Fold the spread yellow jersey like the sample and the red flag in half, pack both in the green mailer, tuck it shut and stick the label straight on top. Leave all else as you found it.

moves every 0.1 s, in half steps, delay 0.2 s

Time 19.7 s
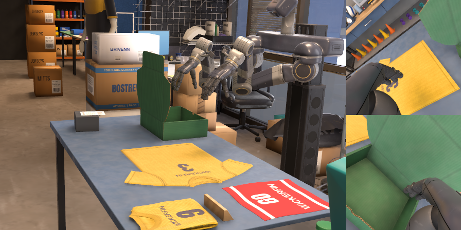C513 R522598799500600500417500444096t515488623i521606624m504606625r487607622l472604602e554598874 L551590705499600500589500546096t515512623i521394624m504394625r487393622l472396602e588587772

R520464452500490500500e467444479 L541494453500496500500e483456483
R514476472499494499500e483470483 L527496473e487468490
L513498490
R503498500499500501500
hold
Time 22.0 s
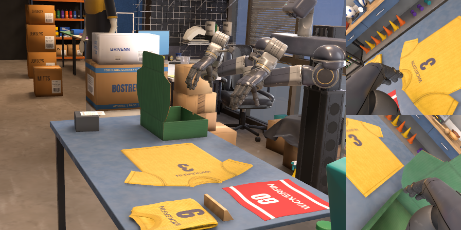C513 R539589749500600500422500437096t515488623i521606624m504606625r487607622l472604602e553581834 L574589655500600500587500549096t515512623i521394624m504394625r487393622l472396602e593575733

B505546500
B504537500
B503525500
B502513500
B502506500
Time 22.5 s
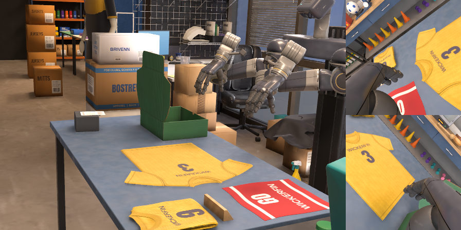C513 R548588722500600500423500437096t515488623i521606624m504606625r487607622l472604602e563581805 L582589628500600501587500549096t515512623i521394624m504394625r487393622l472396602e602575704

B508510500
B518521500
B527532500
B532540501
L501504487 B536544501
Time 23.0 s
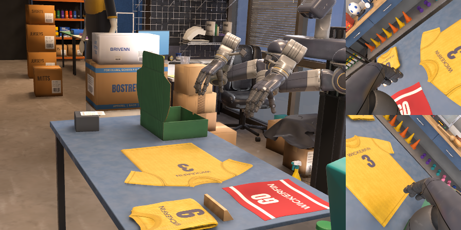C513 R546588717500600499422499437096t515488623i521606624m504606625r487607622l472604602e562581798 L580588623500600499587501549096t515512623i521394624m504394625r487393622l472396602e601575698

B537545500
B534542500
B529536500
B524528500
B516519500
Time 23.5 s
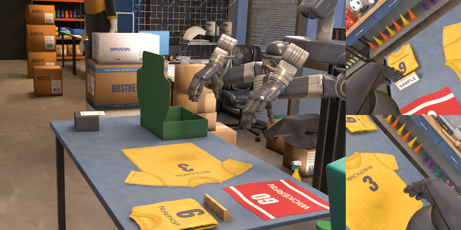C513 R538589684500600500423500437096t515488623i521606624m504606625r487607622l472604602e554581769 L572589590500600500587500549096t515512623i521394624m504394625r487393622l472396602e593575668

B506508500
hold
hold
hold
hold
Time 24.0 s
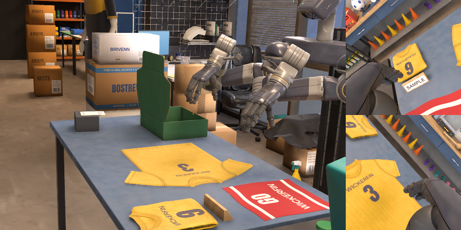C513 R536588676500600500423500437096t515488623i521606624m504606625r487607622l472604602e551581758 L570588582500600500587500549096t515512623i521394624m504394625r487393622l472396602e590575657

hold
hold
hold
hold
R492502500500502500500t500507501i500493501m500492500r500493500l500495503 L493502504t500493501i500507501m500508500r500508500l500505503
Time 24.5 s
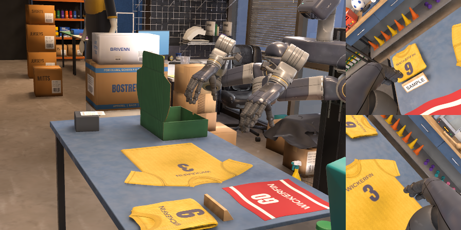C513 R536589676500600500423500437096t515488623i521606624m504606625r487607622l472604602e551581758 L570589582500600500587500549096t515512623i521394624m504394625r487393622l472396602e590575657

R479506496501506501500t500512501i500488501m500488500r500488500l500491505 L480506509500502500500t500489501i500512501m500512500r500512500l500509505
R467512496501508501500t500512501i500487501m500488500r500488500l500491504 L466510514500504500500t500488501i500513501m500512500r500512500l500509504
R455516497501510501500t500512500i500489500m500488500r500488500l501490504 L456514521500504500500t500488500i500512500m500512500r500512500l501510504
R445522499501514501500t500512500i500489500m500488500r500488500l501492503 L449518526500504500500t500488500i500511500m500512500r500512500l501508503
R441524500501516501500t500513500i500489500m500488500r500488500l500489502 L442522527500506500500t500487500i500511500m500512500r500512500l500511502
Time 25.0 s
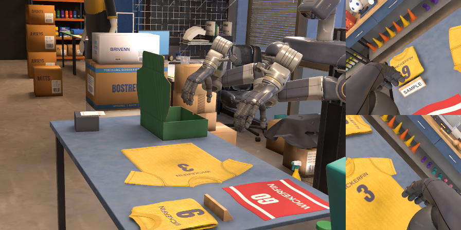C513 R530591676499600501420500440078t515500624i521593626m504594625r488595622l472595607e551581757 L564590585500600500588500547079t515500624i521407626m504406625r488405622l472405607e591576659

R441528500501516501500t500502500i500499500m500497500r500494500l500494501e499504493 L442526527500506500500t500498500i500499500m500501500r500506500l500507501
R441530500501516501500t500511500i500496500m500498500r500495500l500494500e499504496 L442528527500506503500t500489500i500505500m500502500r500505500l500506500
R442532502503516503500t500501500i500497500m500497500r500497500l500499500 L446530526500506503500t500498500i500503500m500504500r500503500l500501500
R446534503503516503500t500503500m500495500r500496500l500496500 L448532524500506500500t500497500i500504500m500505500r500504500l500503500e509512508
R448534505501516501500i500499500m500498500 L449534523500504500500t500499500i500503500m500505500e507510507
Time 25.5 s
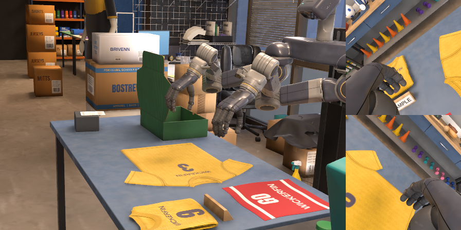C513 R510600676499600503411501455052t515515625i521581626m504583625r488581622l473583609e550584755 L546598593500600500591500542052t515485625i521419626m504417625r488420622l473417609e596583664

R449536506501516501500t501516498i500492499m500497499 L451536521501506501500t501486498i500507499m500502499
R452538509503516503500t500502500i500498500m500498500 L453538521500506503500t500499500i500502500m500502500
R455538509503516503500t500508499i500494500m500496500 L456538519499506501500
R456538510501516501500t499493500i500502500m500499500 L458540520500506500500
R458540512501516501500t500495500 L459540519500506500500
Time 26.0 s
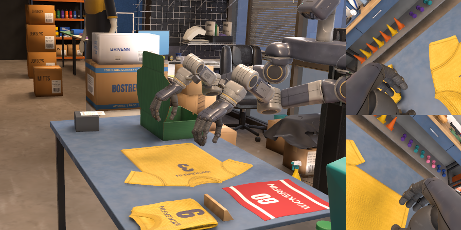C513 R496610679499600506405501469041t515521624i521576625m504578625r488578622l472580609e550587752 L532609600500600500593500537044t515482624i521423626m504422625r488422622l473420609e597587665

R460540512501514504500i500503500m500501500e501510493 L460542517
R463542514500512503500e501510493 L463542514500504503500
R465544516500510500500e503514494 L465546513
R468548516501506501500e504516493 L466550511
R468550519501506501500e506518494 L469554511
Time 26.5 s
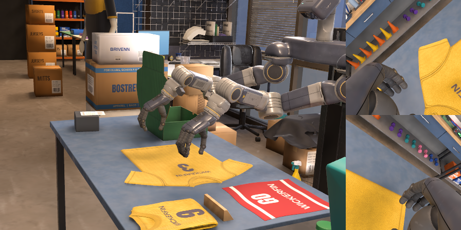C513 R485621682499600506402500480046t515516624i521578625m504577625r488578622l472580609e550590751 L521620604500600500594500533047t515484624i521422626m504422625r488422622l473420609e598590664

R469552520499506501500e506518494 L472556511
R475548517499506501500 L476554510500500500500
R482540516501506501500 L482546507
R489530511 L487534504
R492520509500502500500 L493522504
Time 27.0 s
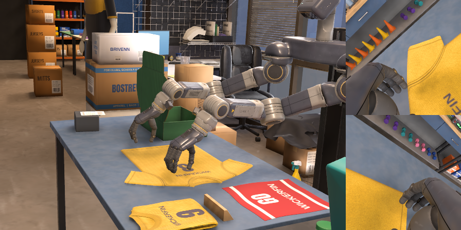C513 R476637688499600507401500487046t515516624i521578625m504577625r488578622l472580609e552595749 L512636608500600500594500533047t515484624i521422626m504422625r488422622l473420609e599596660

R496508504 L499510501
hold
R503498500
hold
L503500500
R503504500 L503506500
R503512500 L503510500
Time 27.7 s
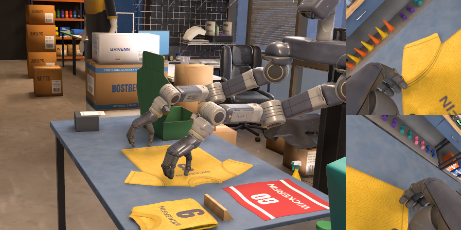C513 R474640689499600507401500487046t515516624i521578625m504577625r488578622l472580609e553596749 L511640608500600500594500533047t515484624i521422626m504422625r488422622l473420609e599597659

R503516500 L501510499
R503516500 L501506499
R503510500
L503500500
R503500500 L503500500
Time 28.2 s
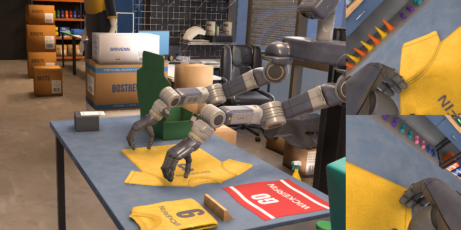C513 R474644689499600507401500487046t515516624i521578625m504577625r488578622l472580609e553598749 L511642608500600500594500533047t515484624i521422626m504422625r488422622l473420609e599598659

hold
R501500499 L504500499
R501502499 L504502499
L503502500
R503500500
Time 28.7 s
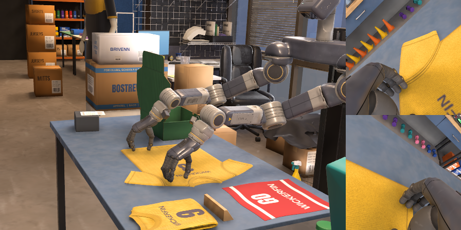C513 R474644689499600507401500487046t515516624i521578625m504577625r488578622l472580609e553598749 L511642608500600500594500533047t515484624i521422626m504422625r488422622l473420609e599598659

R503500500 L501502499
R503502500
R503502500 L503502497
L504502499
R503502500 L503502500
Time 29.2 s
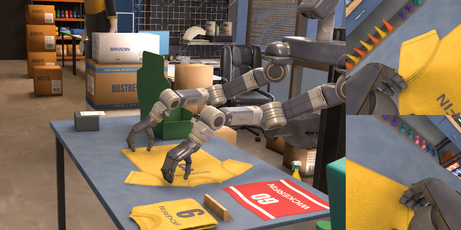C513 R474645689499600507401500487046t515516624i521578625m504577625r488578622l472580609e554599749 L511643608500600500594500533047t515484625i521422626m504422625r488422622l473420609e600599658

hold
R503502500 L501502499
R503504500
hold
L503500500
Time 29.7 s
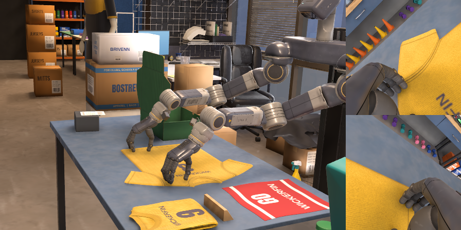C513 R474645689499600507401500487047t515516624i521578625m504577625r488578622l472580609e554599749 L511644608500600500594500533047t515484625i521422626m504422625r488422622l473420609e600599658

R503504500500500500500t499500501
hold
hold
L501504499
L501508499
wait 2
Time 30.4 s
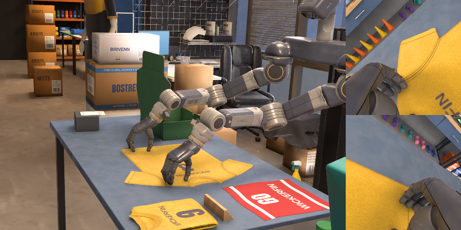C513 R474645689499600507401500487046t515516625i521578625m504577625r488578622l472580609e554599748 L511645608500600500594500533047t515484625i521422626m504423625r488422622l473420609e600600658

Rt499499499 L503502500
L503504500
R503506500 Lt500499500
L503506500m500499500
hold
hold
R503506500 Li500500499
Ri501500500
Rt500499501
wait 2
Rt500505500i500495500m500495500r500495500l500496500 Lt500495500i500504501m500504500r500505500l500504500
hold
Rm500495500r500495500l500496500 Lm500505500r500505500l500504500
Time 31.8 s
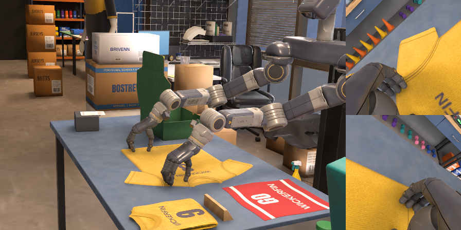C513 R474645689499600507401499487047t515516625i522578625m504577625r488578622l472580609e554599748 L511645608500600500594500533047t515484624i521422625m504422625r488422622l473420609e600600658

R503506500t500505500i500495500m500495500r500495500l500496500 Lt500495500i500505500m500504500r500505500l500504500
Rt500505500i500495500m500495500r500495500l500496500 Li500506500m500505500r500505500l500504500
Rt500505500i500495500m500495500r500495500l500496500 Lt500495500i500506500r500505500l500504500
Rt500506500i500495500m500495500r500495500l500495500 Lt500495500i500506500m500504500r500505500l500505500
Rt500506500i500495500m500495500r500495500l500495500 Lt500495500i500506500m500504500r500505500l500505500
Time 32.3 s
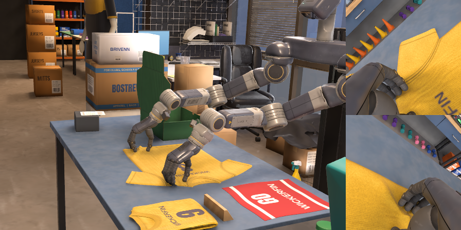C513 R474645689499600507401500487036t515520625i521571625m504570625r488570622l472574609e554599748 L511645608500600500594500533037t515480625i521428626m504429625r488430622l472426609e600600658

Rt500506500i500495500m500495500r500495500l500495500 Lt500494500i500506500m500504501r500505500l500505500
R501504499t500507500i500495500m500495500r500495500l500494500 Lt500494500i500506500m500504501r500505500l500505500
Rt501507499i500495500m500495500r500495500l500494500 Lt500494500i500506500m500505500r500505500l500506500
R503506500t501507499i500495500m500495500r500494500l500494500 Lt500494500i500506500m500506500r500505500l500506500
Rt501507500i500495500m500495500r500494500l500494500 Lt500494500i500507500m500506500r500505500l500506500
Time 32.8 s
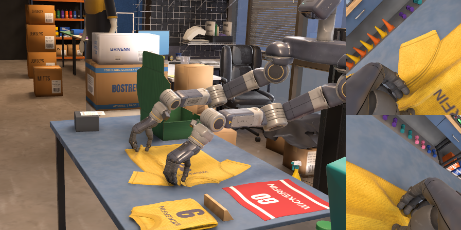C513 R474645689499600507401500487021t514526625i521563625m504562625r488562622l472565609e554599748 L511645608500600500594500533022t515473625i521437626m504436626r488438622l472434609e600600658

Rt500505500i500495500m500495500r500494500l501494500 Lt500493500i500507500m500505500r500505500l500506500
Rt500505500i500495500m500495500r500494500l501494500 Lt500493499i500507499m500506499r500505500l500506500
Rt500506500i500494500m500495500r500494500l500494500 Lt500493499i500508499m500506500r500506500l501506500
Rt500507500i500494500m500495500r500494500l500494500 Lt500493499i500507499m500505500r500506500l501506500
Rt500507500i500494500m500495500r500495500l500494500 Lt500497499i500507498m500505500r500506500l500506500
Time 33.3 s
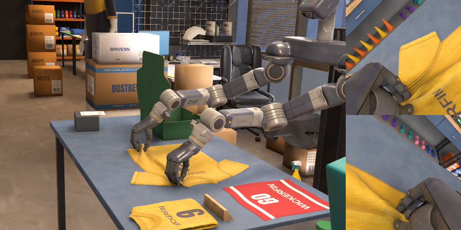C513 R474645689499600507401499487007t515533625i521556626m504554626r488553622l473556610e554599749 L511645608500600500594500533006t515466625i521446626m504444625r488446622l472444610e600600658

Rt500509499i500493498m500494499 Lt500498499i500504499m500506499
Rt501516495i499491497m500495498 L501506499m500506499
Rt503531487i498484493m501491495 Lt500492498i499504498m500501499
R501506501t506545477i497478489m501487493 Lt501476492i498512495m500504497
Rt506545476i498477488 Lt504463483i498519491m500508495
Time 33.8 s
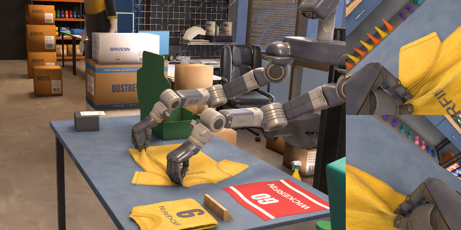C513 R474645689499600507401499487000t515535626i522550626m504550626r488547622l472549610e554599749 L510645608500600500594500533003t516467625i522449626m504450626r488452622l472450610e600600658

L504506499t505459479i497523489m501510494
L504508499
Rt506543476i497476488 Li498525488m501511494
Lt504460478
hold
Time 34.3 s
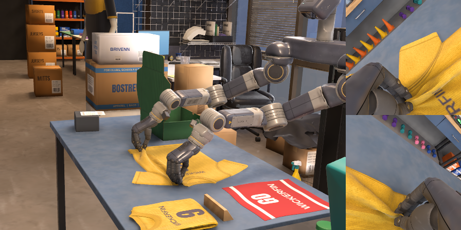C513 R474645689499600507401500487000t515538626i522551626m506550627r488547622l472549610e554599749 L511645608499600500594501533000t516463625i522448626m506449625r488453622l472451610e600600658

R503508500
hold
L503510500
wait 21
R503498497 L503500497
R503490497 L504492496
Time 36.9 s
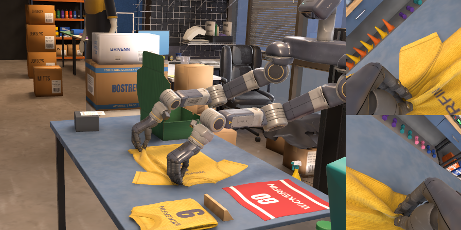C513 R474645690498600507401499487000t515538625i522551626m506551627r488547622l472549610e554599748 L511645608499600500594501533000t516463625i521448626m502450625r488453622l472451610e600600658

R503476494499498499500m499486492 L504476493500498500500
R504460496497496500500 L504462493500496500500
R504454496499494501500 L504456493
R503458494 L504458493500498500500
R500460494500496500500 L501460493500498500500
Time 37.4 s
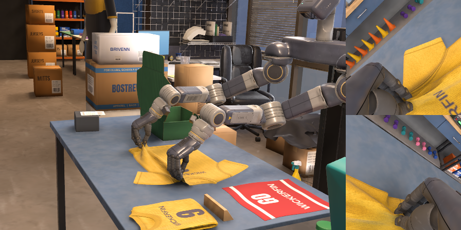C513 R474639689499600505401500485000t514539625i522551626m504551627r488547622l472549610e553598749 L511640607500600500594500534000t516463625i521448626m502450625r488453622l472451610e599598658

R499460493499496501500 L500460492499498501500
R500460494499496504500e493482504 L500460492497498506500
R500458494497496509500e494484506 L500460494497498509500e496486507
R499460493496498510500e496488504 L499460493497498509500e496484507
R497460492496498510500 L497460492496498510500
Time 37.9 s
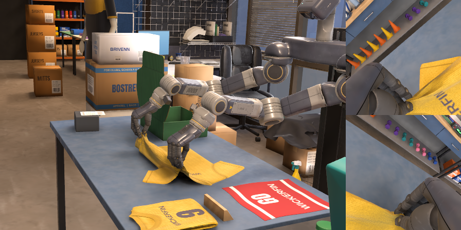C513 R474628687497600505402497481000t514539625i522551626m504551627r488547622l472549610e551593750 L510629605498600499593503536000t516463625i521448626m502450625r488453622l472451610e597594659

R496460493497498509500 L496462490496500510500
R494462492497498509500 L494462492497500509500
R497472492499498507500 L497470492497498506500
R500480494499498507500 L500480494497498506500
R500488497 L500490497
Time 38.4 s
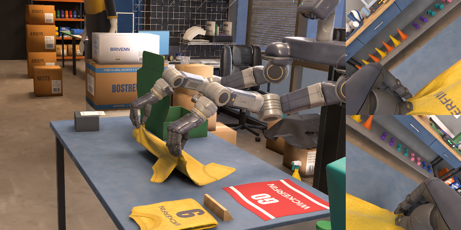C513 R471618685488599501403488479000t514539625i522551626m504551627r488547622l472549610e550590751 L508618603489599495592512537000t516463625i521448626m502450625r488453622l472451610e596591660

hold
hold
hold
hold
L504498499
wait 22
R501490499 L500492497499500501500
R499482496499498504500 L499482496499500504500
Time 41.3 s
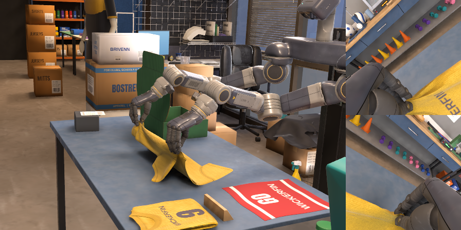C513 R471617684486599500403486479000t514539625i522551626m504551627r488547622l472549610e550590751 L508617603488599495592514537000t516463625i521448626m502450625r488453622l472451610e596591660

R496472493497498509500 L496472493499500507500
R493464493497498509500 L494464492497498509500
R490456490496496510500 L491456489494498511500
R489450489496494513500e494482500 L489450486493498513500e491482497
R487448487494496514500e494480500 L487448485496498513500
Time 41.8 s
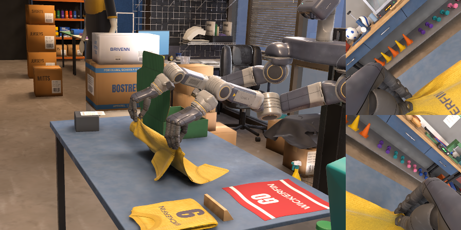C513 R469610683481598498404481478000t514539625i522551626m504551627r488547622l472549610e549588750 L506610601482598492591519538000t516463625i521448626m502450625r488453622l472451610e595589660

R486450489494496514500 L486450486496498513500
R484450487494496514500 L486452486494498514500
R484450487494496514500 L486452486494498514500
R484452487496496513500 L484450487494498514500
R484452487496496513500 L484454487494500511500
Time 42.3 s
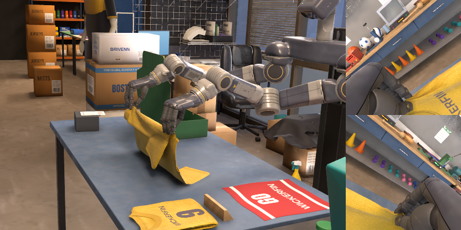C513 R464598680470595493408469475000t514539625i522551626m504551627r488547622l472549610e548584750 L501598598472595488587531538000t516463624i521448626m502450625r488453622l472451610e594585659

R483452486494496511500 L483454486494500511500
R482454487494496511500e491480492 L483454486496500513500
R482454487496498513500 L480456486496500513500e489480486
R482456487496498513500 L482454485494500511500e489476486
R480456486496496513500 L480454486494500511500
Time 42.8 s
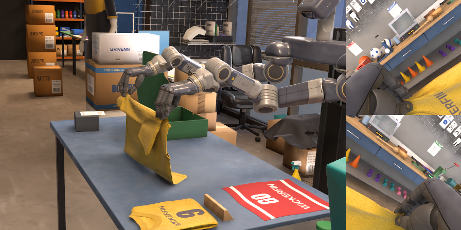C513 R458585676459590487414457473000t514539625i522551626m504551627r488547622l472549610e546580748 L495585594461590483583543537000t516463624i521448626m502450625r488453622l472451610e591582656

R480456486497496511500 L480456486494500511500
R479456487497498511500 L479458485496500513500
R479458485496498513500 L479458485496500513500
R477458486496498513500 L479458485494500511500
R477456486496496513500 L477460486494500511500
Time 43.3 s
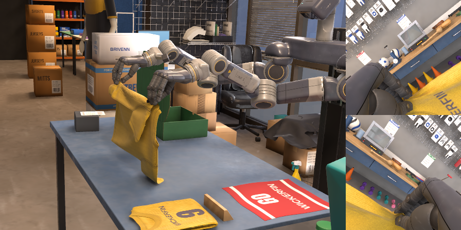C513 R451573672450585483419447473000t514539625i522551626m504551627r488547622l472549610e544575744 L488573590451585479578553534000t516463624i521448626m502450625r488453622l472451610e589576652

R477458486496496513500 L479460485496500513500
R477460486496498513500 L479460485496500513500
R479464487496498510500 L480466486496500510500
R483472489497498509500 L483472489496500507500
R489480492499498507500 L489480492496500507500t505461479
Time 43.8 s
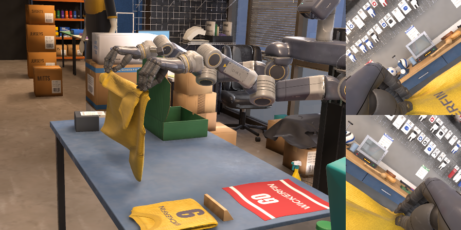C513 R443560668441578477427437473000t514539625i522551626m504551627r488547622l472549610e542570738 L479560586442577475571563531000t516462624i521448626m502450625r488453622l472451610e586571644

R494484494499500507500 L494484494
R500490497499500504500e500494497 L500490497500500503500
hold
hold
hold
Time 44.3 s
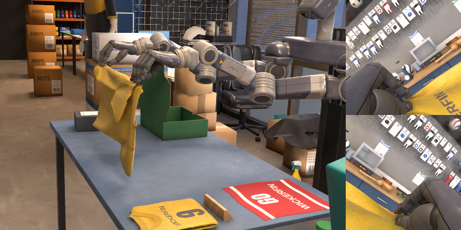C513 R440556666438574476431433473000t514539625i522551626m504551627r488547622l472549610e541569736 L476556584439575473568566530000t516462624i521447626m502450625r488453622l472451610e585569642

hold
hold
hold
L506498497
R504496499
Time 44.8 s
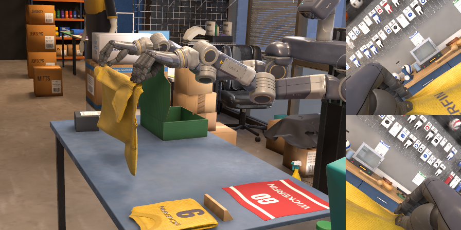C513 R440556666438574476431433473000t514539625i522551626m504551627r488547622l472549610e541568736 L476556584439575473568567530000t516462624i521447626m502450625r488453622l472451610e585570642

hold
hold
hold
hold
hold
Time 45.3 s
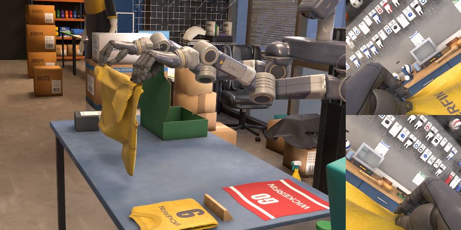C513 R440556666438574476431433473000t514539625i522551626m504551627r488547622l472549610e541568736 L476556584439575473568567530000t516462624i521447626m502450625r488453622l472451610e585570642

hold
hold
hold
hold
hold
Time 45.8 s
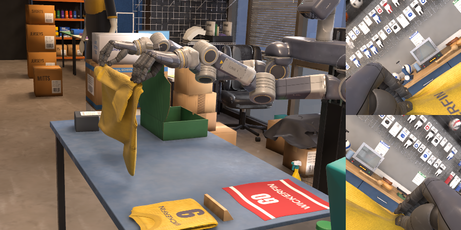C513 R440556666438574476431433473000t514539625i522551626m504551627r488547622l472549610e541568736 L476556584439575473568567530000t516462624i521447626m502450625r488453622l472451610e585570642

R506506500 L506504500
R507512501501500499500 L507512501500498500500
R509520503 L509522503e501508510
R510528504500500497500 L511528503501500499500e503510511
R513534507500500497500 L516534504501500496500e504518510
R518534507503500497500 L518536507501498496500e506526511
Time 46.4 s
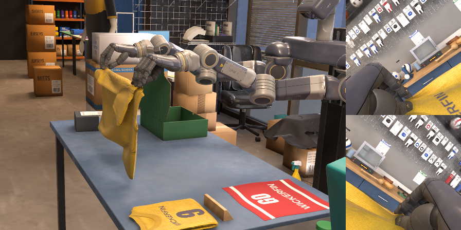C513 R441560667438575476430434473000t514539625i522551626m504551627r488547622l472549610e542570737 L477560585439575473568566530000t516462624i521447626m502450625r488453622l472451610e586571644

R523534508503500494500 L521534507503498497500
R524532510503500494500 L526532508501500496500
R527528513501500496500 L528530511503500494500
R533528513503500494500 L533528513503500494500
R534526514503500494500 L534526514503500494500
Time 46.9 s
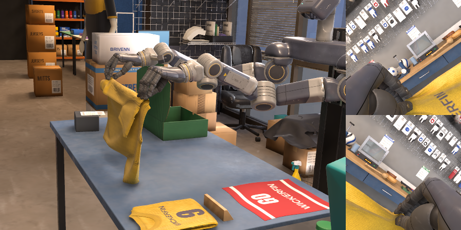C513 R446571670442578477427438472000t514539625i522551626m504551627r488547622l472549610e544578743 L483571588443578474571562532000t516462624i521447626m502450625r488453622l472451610e588579650

R535524515503500494500e510512524 L537524514503500494500
R535524515503500494500 L537526514503500494500
R535526513503500494500 L534528514503500494500
R533528513503502494500 L533528513503500494500
R533526513503502494500 L531528511503500494500e514514520
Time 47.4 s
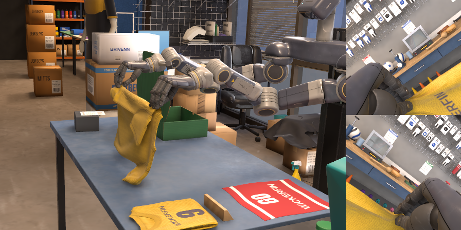C513 R455578673446581479424442471000t514539625i522551626m504551627r488547622l472549610e547582749 L491578592447581476574558533000t516462624i521448626m502450625r488453622l472451610e592584655

R533526513501502496500 L533526513501500496500
R533526513501502496500 L533528513503500494500
R533528513503502494500 L533528513503498494500
R533528513503502494500 L533528513503498494500
R533528513503504494500e513514515 L531528511503500494500
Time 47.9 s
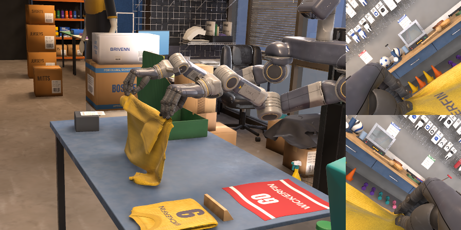C513 R464587678450585482420447471000t514539625i522551626m504551627r488547622l472549610e552590754 L500587596451585478577553535000t516462624i521448626m502450625r488453622l472451610e597591662

R531526511501504496500 L531528511501500496500
R530526513501502496500 L533528513501500496500
R533526513503502494500 L533528513503500494500
R533528513503502494500 L533528513503500494500e518512515
R531528511501502496500 L531528511503500494500e518512515
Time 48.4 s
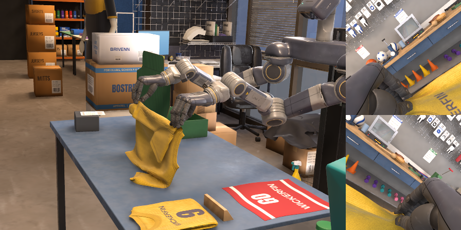C513 R472595682453587485417451473000t514539625i522551626m504551627r488547622l472549610e556595758 L509595600456587479579549536000t516462624i521448626m502450625r488453622l472451610e603598666

R533528513503502494500 L530528513e520516511
R533526513503502494500 L531528511501500496500
R530526513501502496500 L533528513501500496500
R531528511501500496500 L533528513504500496500
R533528513501500496500 L533528513
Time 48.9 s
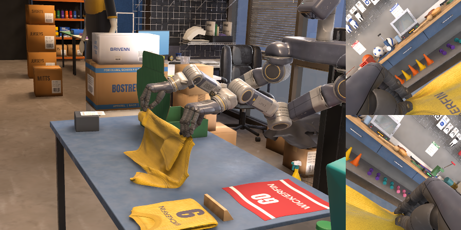C513 R480603685457589487415455474000t514539625i522551626m504551627r488547622l472549610e561600761 L516603603459589481581545537000t516462624i521448626m502450625r488453622l472451610e608601669

R533528513501500496500e523516514 L531528511501500496500
R528524511 L527526510
R523520508500500497500 L523522508501500496500
R517514506 L518514507
R513508504501500499500 L513510504
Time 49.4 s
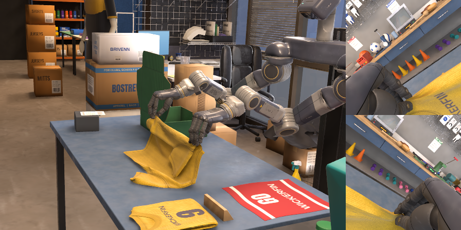C513 R488611688460591488413458474000t514539625i522551626m504551627r488547622l472549610e568605764 L524611607462591482583542537000t516462624i521448626m502450625r488453622l472451610e616608672

R509504503
L504500499
hold
hold
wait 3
R500498500 L501500501
